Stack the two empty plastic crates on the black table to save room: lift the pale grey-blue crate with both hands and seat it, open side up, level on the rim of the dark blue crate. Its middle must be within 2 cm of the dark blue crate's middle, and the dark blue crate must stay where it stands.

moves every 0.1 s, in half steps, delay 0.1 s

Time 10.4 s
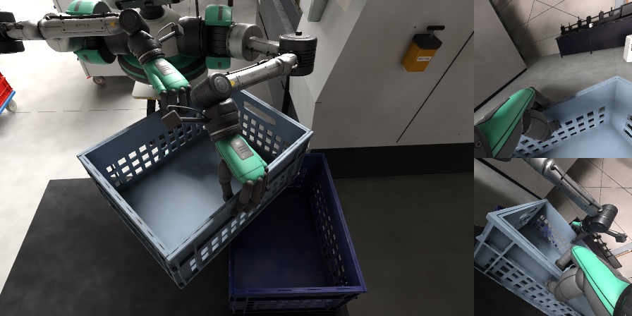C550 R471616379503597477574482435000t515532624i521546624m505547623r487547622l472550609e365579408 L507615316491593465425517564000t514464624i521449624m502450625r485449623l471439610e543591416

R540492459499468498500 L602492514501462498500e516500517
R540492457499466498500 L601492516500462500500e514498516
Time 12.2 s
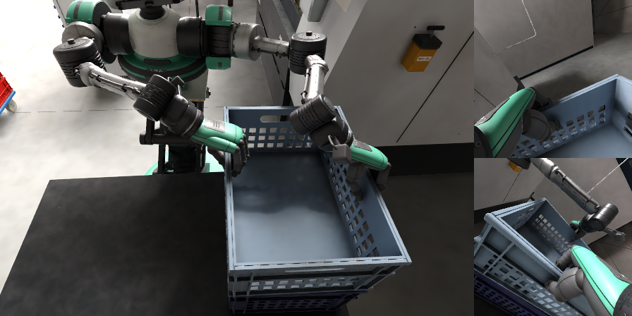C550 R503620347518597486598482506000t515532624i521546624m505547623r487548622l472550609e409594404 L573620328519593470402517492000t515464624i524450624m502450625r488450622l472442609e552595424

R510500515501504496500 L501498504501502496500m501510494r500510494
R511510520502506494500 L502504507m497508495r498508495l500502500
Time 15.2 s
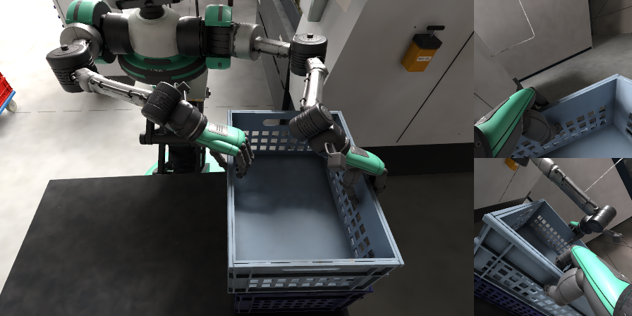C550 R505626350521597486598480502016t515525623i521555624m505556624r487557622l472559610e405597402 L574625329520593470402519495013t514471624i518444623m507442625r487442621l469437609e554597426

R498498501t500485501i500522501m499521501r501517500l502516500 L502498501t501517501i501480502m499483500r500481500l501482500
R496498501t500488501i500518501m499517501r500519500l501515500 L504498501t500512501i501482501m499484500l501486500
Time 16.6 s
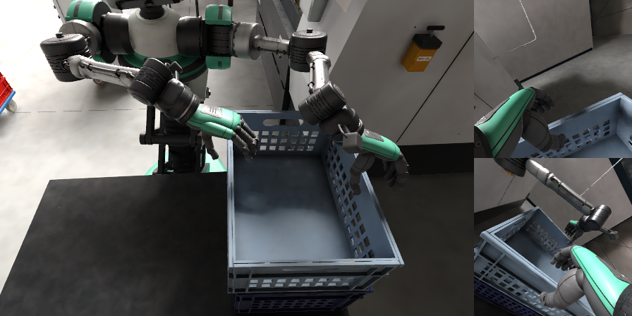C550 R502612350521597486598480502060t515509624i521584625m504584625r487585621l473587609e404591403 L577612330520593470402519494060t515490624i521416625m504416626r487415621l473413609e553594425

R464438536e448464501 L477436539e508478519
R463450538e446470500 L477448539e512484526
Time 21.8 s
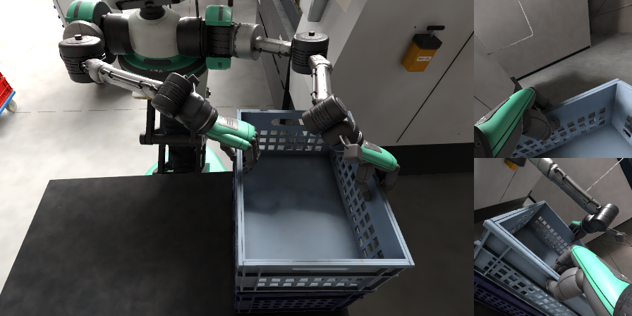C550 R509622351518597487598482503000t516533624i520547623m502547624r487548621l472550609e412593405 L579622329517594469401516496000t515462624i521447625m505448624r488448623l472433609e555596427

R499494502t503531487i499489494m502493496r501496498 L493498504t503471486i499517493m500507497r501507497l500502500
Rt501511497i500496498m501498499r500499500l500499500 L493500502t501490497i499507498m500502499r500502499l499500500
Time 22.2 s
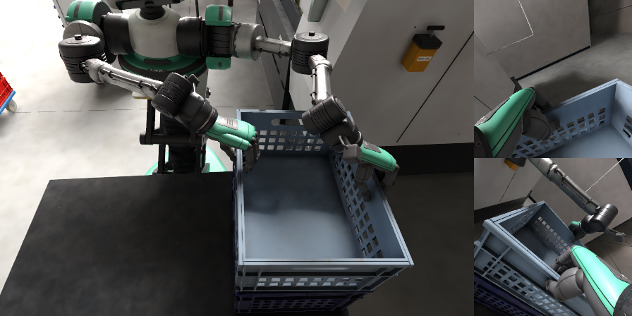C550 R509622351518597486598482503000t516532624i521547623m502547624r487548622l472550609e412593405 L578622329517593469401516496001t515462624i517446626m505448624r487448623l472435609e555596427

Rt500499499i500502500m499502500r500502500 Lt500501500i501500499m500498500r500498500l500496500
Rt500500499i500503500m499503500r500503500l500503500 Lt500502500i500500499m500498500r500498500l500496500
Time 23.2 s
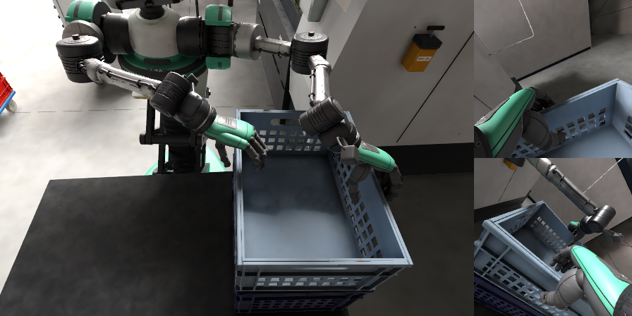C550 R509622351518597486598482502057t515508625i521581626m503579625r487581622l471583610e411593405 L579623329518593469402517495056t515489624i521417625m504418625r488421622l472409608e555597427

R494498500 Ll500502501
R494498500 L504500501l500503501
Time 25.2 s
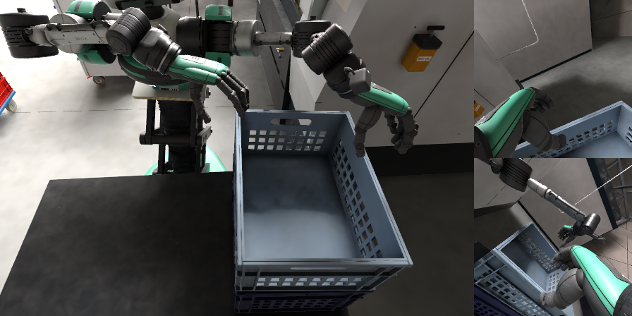C550 R498594360532591472595468506060t515509625i521584626m504584625r487585622l472587609e386579405 L575595339518593468402517495060t515491624i521416625m504416625r488415622l472410609e555588431

hold
hold
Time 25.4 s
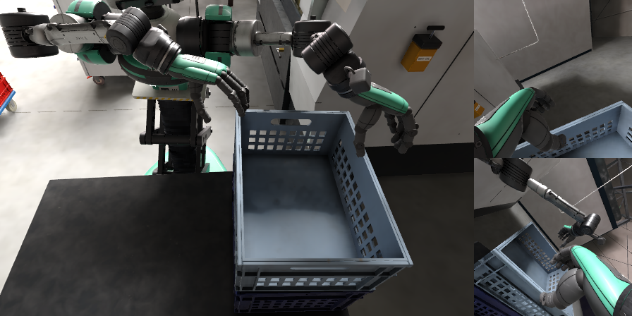C550 R498594360532591472595468506060t515509625i521584626m504584625r487585622l472587609e386579405 L575595339518593468402517495060t515491624i521416625m504416625r488415622l472410609e555588431

hold
hold
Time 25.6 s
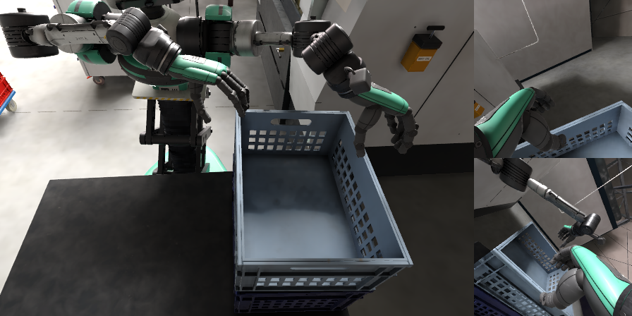C550 R498595360532591472595468506060t515509625i521584626m504584625r487585622l472587609e386579405 L575595339518593468402517495060t515491624i521416625m504416625r488415622l472410609e555588431

hold
hold
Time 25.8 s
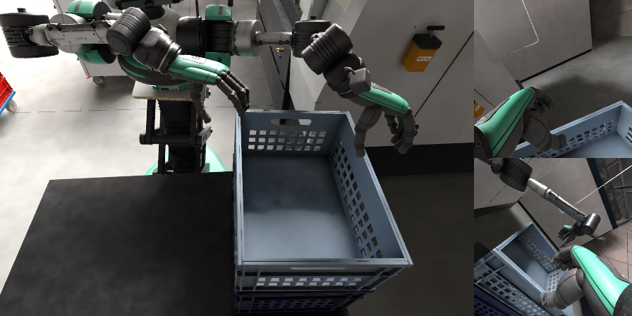C550 R498595360532591472595468506060t515509625i521584626m504584625r487585622l472587609e386579405 L575595339518593468402517495060t515491624i521416625m504416625r488415622l472410609e555588431

hold
hold
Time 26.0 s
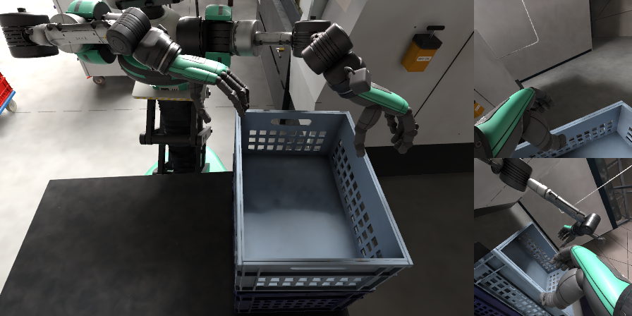C550 R498594360532591472595468506060t515509625i521584626m504584625r487585622l472587609e386579405 L575595339518593468402517495060t515491624i521416625m504416625r488415622l472410609e555588431

done
